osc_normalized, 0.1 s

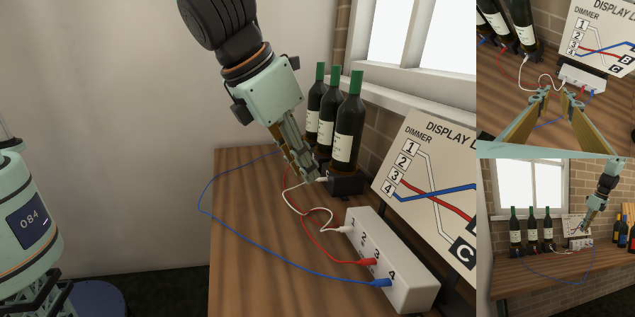R 883 -158 208, 46 12 -88, 27 -96 1, 28. Camera 724 -607 466, 4 90 -44, 100 -7 -6

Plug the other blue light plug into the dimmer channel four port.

[-0.026, 0.065, 0.031, 0.005, -0.003, 0.029, 0.69]
